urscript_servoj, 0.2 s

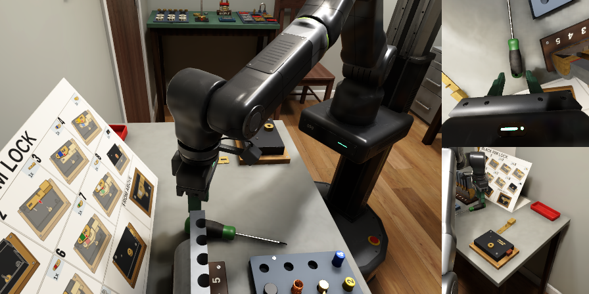R joints -14 60 48 0 72 62, 733 103 73, 1 0 -100, 75 67 1, 46. Torso joints 416. Base. Camera 942 434 489, -50 -65 -58, -81 59 3
servoj([-0.2486, 1.0433, 0.8396, -0.0021, 1.2485, 1.0904])
rq_move(149)
set_torso([0.416])
set_base([0.000, 0.000, 0.0000])

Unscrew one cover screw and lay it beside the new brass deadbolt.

servoj([-0.2379, 0.9709, 0.9128, 0.0032, 1.2559, 1.2416])
rq_move(214)
